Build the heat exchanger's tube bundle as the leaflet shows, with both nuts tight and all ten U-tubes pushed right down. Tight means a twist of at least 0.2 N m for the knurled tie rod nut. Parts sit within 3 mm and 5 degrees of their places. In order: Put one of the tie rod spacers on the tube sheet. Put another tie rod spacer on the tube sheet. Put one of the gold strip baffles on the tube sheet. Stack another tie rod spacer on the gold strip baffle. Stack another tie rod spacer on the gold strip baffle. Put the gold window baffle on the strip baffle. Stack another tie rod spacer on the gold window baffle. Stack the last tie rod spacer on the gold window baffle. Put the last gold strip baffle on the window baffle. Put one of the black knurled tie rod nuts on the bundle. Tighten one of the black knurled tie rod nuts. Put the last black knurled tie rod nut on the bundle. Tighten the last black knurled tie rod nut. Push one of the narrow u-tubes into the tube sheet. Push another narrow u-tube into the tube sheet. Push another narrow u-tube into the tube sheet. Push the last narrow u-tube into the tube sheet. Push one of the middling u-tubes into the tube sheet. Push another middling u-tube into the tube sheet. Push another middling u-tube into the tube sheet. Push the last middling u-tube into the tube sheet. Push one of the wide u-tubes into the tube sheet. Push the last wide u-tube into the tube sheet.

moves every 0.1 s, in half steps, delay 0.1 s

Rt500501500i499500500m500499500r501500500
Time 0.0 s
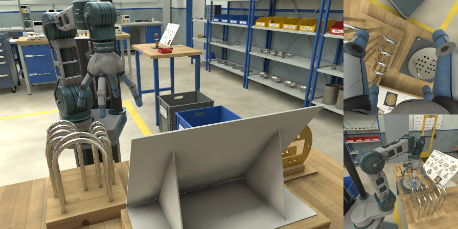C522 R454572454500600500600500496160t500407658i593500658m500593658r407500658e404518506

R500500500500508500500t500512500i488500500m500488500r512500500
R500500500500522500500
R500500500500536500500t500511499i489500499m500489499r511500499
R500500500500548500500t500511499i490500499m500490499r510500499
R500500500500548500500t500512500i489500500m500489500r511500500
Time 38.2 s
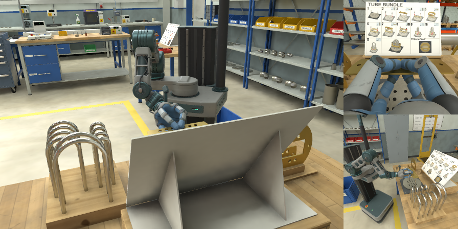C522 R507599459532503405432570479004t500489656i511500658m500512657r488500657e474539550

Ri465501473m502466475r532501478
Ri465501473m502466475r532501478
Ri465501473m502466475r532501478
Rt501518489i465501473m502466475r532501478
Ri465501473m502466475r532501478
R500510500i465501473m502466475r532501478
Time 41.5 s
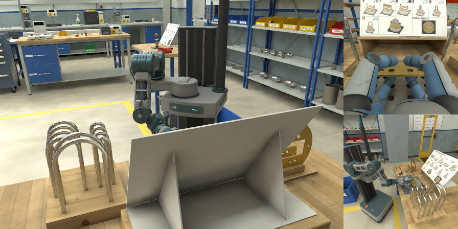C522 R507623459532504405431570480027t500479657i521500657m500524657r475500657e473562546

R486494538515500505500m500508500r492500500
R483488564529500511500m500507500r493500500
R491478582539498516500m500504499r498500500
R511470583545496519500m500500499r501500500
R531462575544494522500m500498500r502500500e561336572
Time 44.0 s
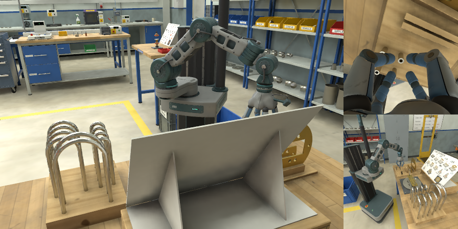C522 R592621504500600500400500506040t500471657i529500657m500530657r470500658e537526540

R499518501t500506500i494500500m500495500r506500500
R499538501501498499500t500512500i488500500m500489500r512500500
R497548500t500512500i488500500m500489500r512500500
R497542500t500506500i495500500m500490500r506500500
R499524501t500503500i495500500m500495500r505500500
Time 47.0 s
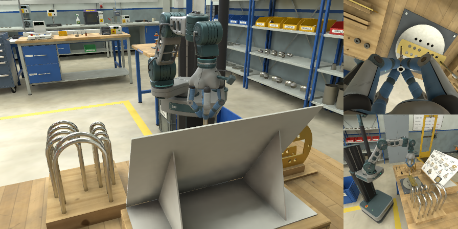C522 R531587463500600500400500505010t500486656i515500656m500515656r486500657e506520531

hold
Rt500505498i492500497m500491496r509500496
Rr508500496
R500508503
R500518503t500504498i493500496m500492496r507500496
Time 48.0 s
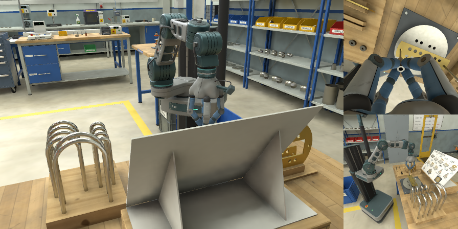C522 R531599463500600500400500505011t500485657i515500657m500515657r485500657e506522530

R500582500i494499497m500493497
R501572501t500504498r506499497
R500554500i495499498m500494497r506499497e499522493
R499528501i494499497m500493496r506499497
Ri494499497r506499497
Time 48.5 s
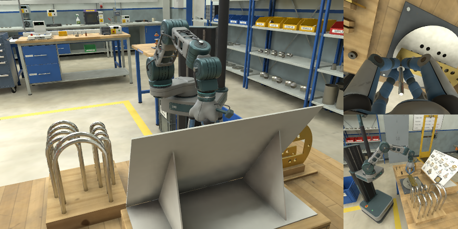C522 R531615463500600500400500505011t500485657i515500657m500515657r485500657e507527527

R500500500
hold
Ri493499497m500492496r507499496
Rt500502499i497500498m500496498r504500498
Rt500501500i501500500m500501500r500500501
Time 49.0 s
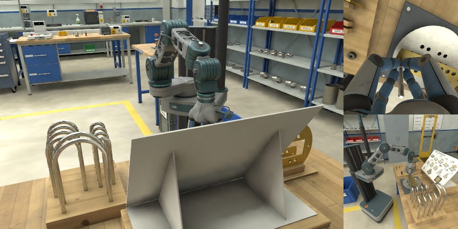C522 R531615463500600500400500505011t500485657i515500657m500515656r485500657e506527527

Rt500498500i502500500m500502500r498500500
Rt500496500i503500500m500503500r497500500
hold
Ri502500500r497500500
Rt500499500i502500500m500501500
Rt500499500m500502500r498500500
Rm500502501
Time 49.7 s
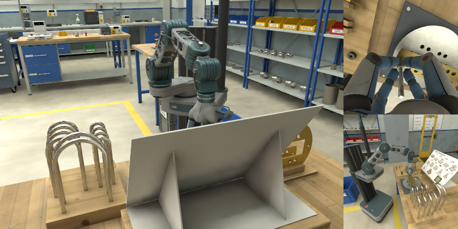C522 R531615463500600500400500505020t500480657i520500657m500520657r480500657e506527527

Ri501500501
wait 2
R500472500t500490500i509500500m500509500r491500500
R500440500
R500412500499498499500r492500500
R505404506
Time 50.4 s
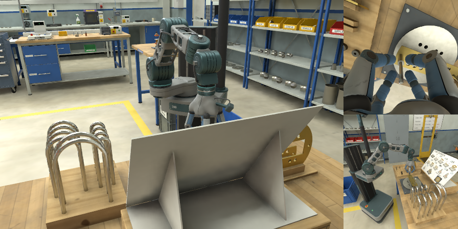C522 R531607463500600500400500505037t500472657i528500658m500528657r473500657e506525528

R530430532
R557468562
R576500585
R582516593
R584524594
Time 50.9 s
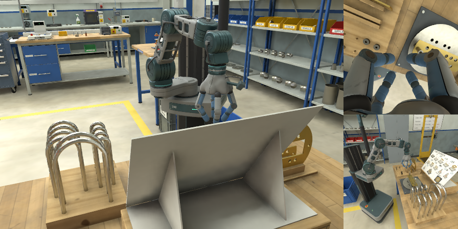C522 R546596480500600499400500505040t500470657i529500658m500529657r470500657e509516541

R585526596
R585526596e524496532
R585526596e530500527
R585532590e536506521
R586540584503500500500
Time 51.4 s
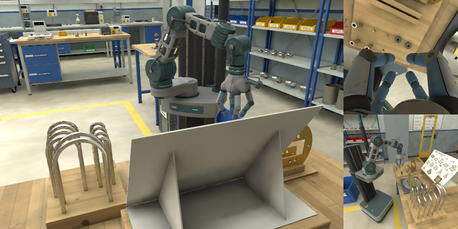C522 R568604505500600499400500505040t500470657i529500658m500529657r470500657e516515549

R582556571
R578570556
R561566536
R540552520
R520528506
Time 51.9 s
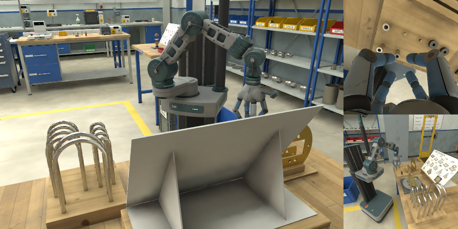C522 R586620518499600500400499505040t500470657i529500658m500529657r470500657e530520548

hold
hold
hold
hold
R500520500t500511500i488500500m500488500r511500500
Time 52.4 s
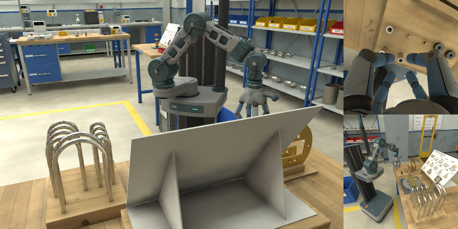C522 R587621518500600500400500505040t500470657i529500658m500529657r470500657e531521548

R500540500499500499500
R499548499t500511500i488500500m500488500r512500500
R497542500t500503499i494500498m500494498r505500498
R499524501t500510495i484500492m500484492r516500492
R500508500t500503499i494500498m500494498r505500498
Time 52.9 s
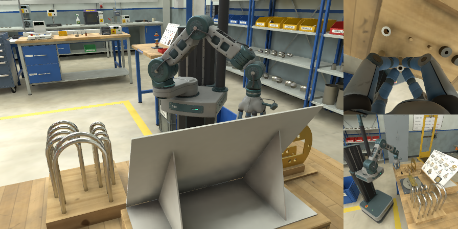C522 R587630518500600500400500505014t500483656i516500657m500516657r483500656e534524546

Rt500508496i486500493m500486493r514500493
Rt500515492i476500485m500477486r524500486
Rt500516491i474500483m500475484r525500484
Rt500514492i476500485m500477485r523500486
Rt500513493i477500486m500478486
R500486500i478500487m500479487r521500488
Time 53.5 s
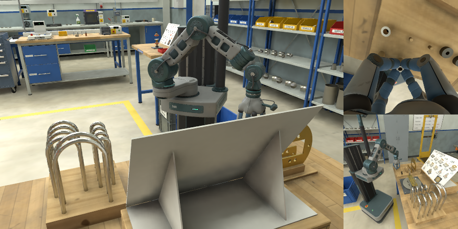C522 R587631518500600500400500505009t500485655i513500656m500513656r485500656e534524546

R500460500t500512494i479500487
R489432491m500480488
R471414475
R452412457i480500488r520500488
R437418444t500511494m500481488
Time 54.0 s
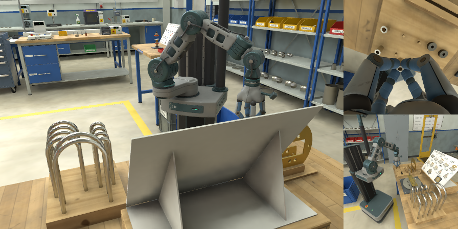C522 R581613513501600500400501505009t500485655i513500656m500513656r485500656e525518548

R428422436m500481489r519500489
R423424435i481500488
R423426435
R423428435
R419436433
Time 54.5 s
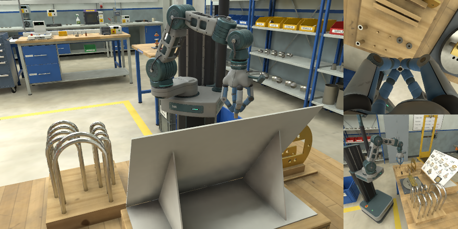C522 R561593496501600500400501505009t500485655i513500656m500513656r485500656e512513548

R412448431497500503500
R405462430e469508487
R401476431494502503500
R397488432493500501500
R397494432493500501500
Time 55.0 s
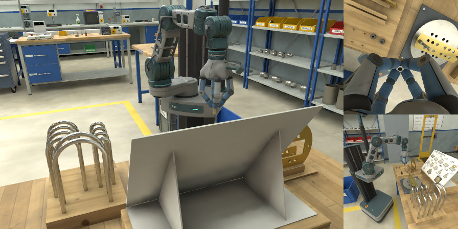C522 R539584479500600497400500505009t500485655i513500656m500513656r485500656e506514545

R397498432493500501500
R395500433493500501500
R395500436
R394506438496502501500
R395512439
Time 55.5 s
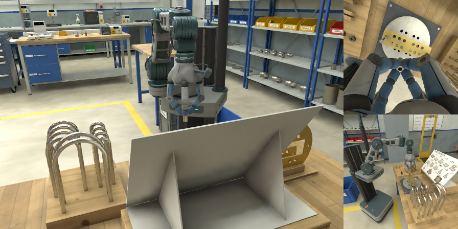C522 R508584460500600492400500505009t500485655i513500656m500513656r485500656e496518536

R396516440
R409516451
R431512463
R458506478
R483502491
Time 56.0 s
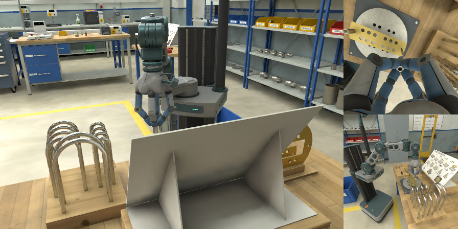C522 R487587448500600492400500506009t500485655i513500656m500513656r485500656e489524526

R497500497
hold
hold
R500508497
R499518496e496512493
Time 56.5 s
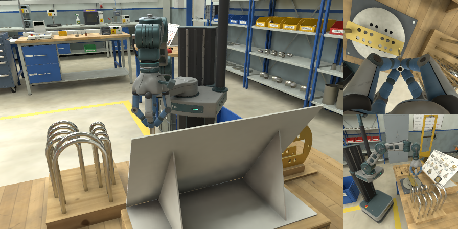C522 R487588448500600491400500506009t500485655i513500656m500513656r485500656e489525525

R499524496503500500500
R500530497507500499500
R502546496510500499500
R500566494511500500500
R499578496508500500500
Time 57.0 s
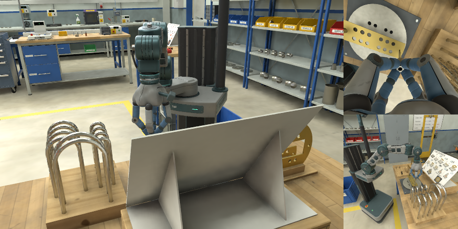C522 R486599447500600498400500505009t500485655i513500656m500513656r485500656e489530520

R499580499
R500570500
R500554500
R500530500
hold
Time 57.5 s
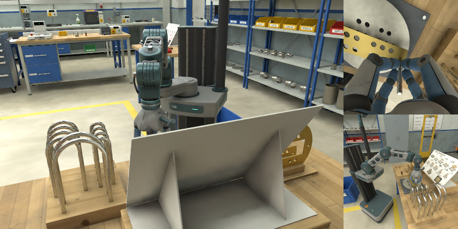C522 R486615447500600500400500506009t500485655i513500656m500513656r485500656e488534517

hold
Rt500508497i485500492m500486492r515500492
Rt500503499i495500498m500495498r505500498
Rt500499500i501500500m500501500r499500500
Rt500498500i502500500m500502500r498500500
Rt500499499
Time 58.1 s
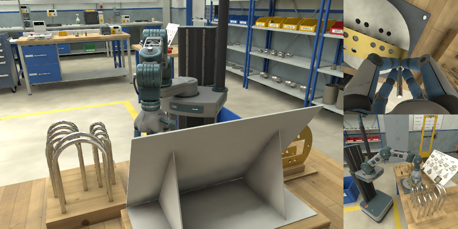C522 R486615447500600500400500506014t500483656i516500657m500515656r483500656e488535517

hold
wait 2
R500472500t500494501i507500500m500507500r494500500
R500442500500498500500t500484502i517500501m500517501r485500501
R500414500i516500501m500516501r485500501e503484506
R506404503m500511501e505484509
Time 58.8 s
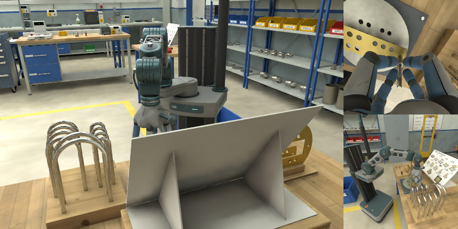C522 R487607446500600499400500505035t500472657i526500657m500526657r474500657e489532519

R538416509499504499500i505500500m500505500
R576438514497506497500t500499500r498500500
R607462519496508496500t500499500
R619476523494510497500i501500500m500501500
R624484525494510497500
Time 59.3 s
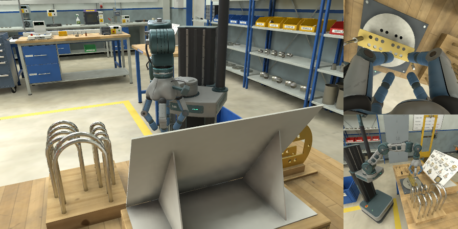C522 R504590449502600496400502510048t500466657i533500657m500533657r467500657e496524525

R626484525494510497500
R625484524493510495500
R625482524493510495500
R624482525493512495500
R625484524493510495500e552500509
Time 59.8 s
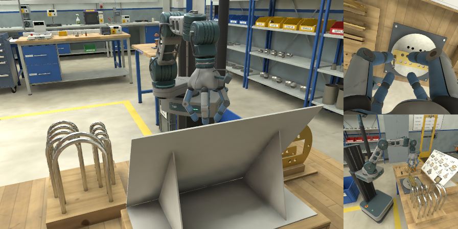C522 R537585456504599490402506519049t500466657i534500657m500534657r466500657e510519530

R624486522494510497500
R624488519494512497500
R628494512494512497500
R627502505496514496500
R623510495499516496500
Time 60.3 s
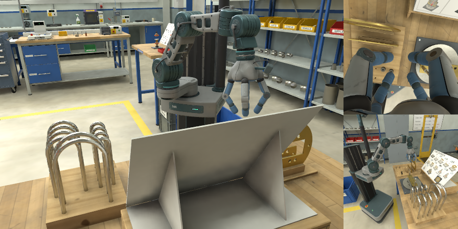C522 R571582461506599484405510530049t500466657i534500657m500534657r466500657e528521529

R617516488500516497500
R595516488499514499500
R565514491499510499500
R531506496
hold
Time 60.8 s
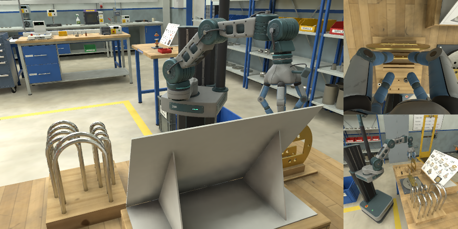C522 R595586458506599484410512541049t500466657i534500657m500534657r466500657e547527524

hold
hold
hold
R506500483t500505500i495500500m500495500r505500500
R511500468
